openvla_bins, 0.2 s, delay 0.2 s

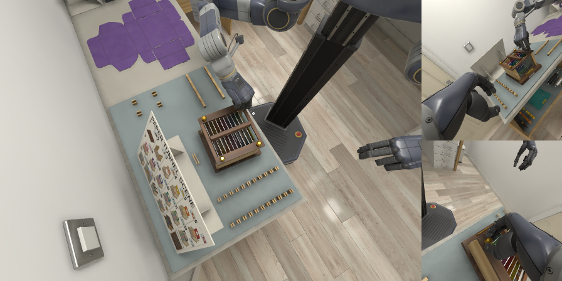R 108 -139 716, 2 34 94, 79 57 -22, 10, tips 14 32 124, 24 56 125, 6 57 125, -10 43 56, -22 42 51. L 441 36 543, -30 29 91, 95 0 31, 30, tips 14 -24 125, 23 -69 125, 6 -69 125, -10 -40 66, -21 -40 59. Base. Camera 813, -1 -33 -94

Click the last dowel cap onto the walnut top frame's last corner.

128 129 130 128 128 128 0 129 137 123 127 123 126 127 123 125 128 128 128 128 128 128 128 128 128 128 128 128 78 128 128 128 128 128 128 128 128 128 128 128 128 128 128 128 128 128 128
